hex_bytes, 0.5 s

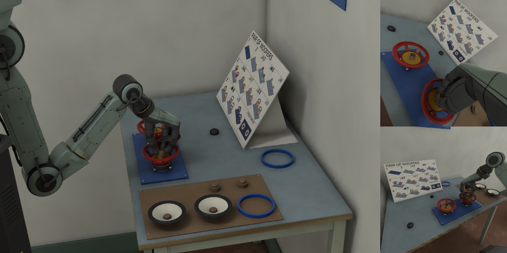R -134 924 1572, -7 100 -5, 83 9 56, 13, tips 19 39 149, 31 71 150, 8 72 149, -13 52 68. Base. Camera 999, -2 48 88, 100 5 0

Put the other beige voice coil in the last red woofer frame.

8017DE82B6DE81D800FFF800800800800800800800800800800800800800800800
